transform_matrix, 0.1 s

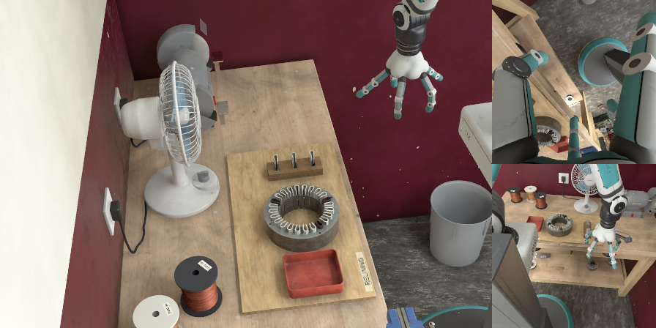R 195 -382 190, -1 0 -100, -9 100 0, 128, tips 0 -73 147, 113 -37 129, 42 58 147, -42 58 147, -113 -37 129. Camera 707 1025 1288, -4 -75 -66, -99 13 -9
matrix: -0.996 -0.091 -0.007 0.195 -0.091 0.996 0.000 -0.382 0.007 0.001 -1.000 0.190; gripper: 0.128; thumb: 0.000 -0.073 0.147; index: 0.113 -0.037 0.129; middle: 0.042 0.058 0.147; ring: -0.042 0.058 0.147; little: -0.113 -0.037 0.129

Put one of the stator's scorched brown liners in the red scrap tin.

matrix: -0.991 -0.136 0.002 0.224 -0.136 0.991 -0.001 -0.353 -0.002 -0.001 -1.000 0.190; gripper: 0.113; thumb: 0.000 -0.068 0.147; middle: 0.036 0.049 0.147; ring: -0.036 0.049 0.147
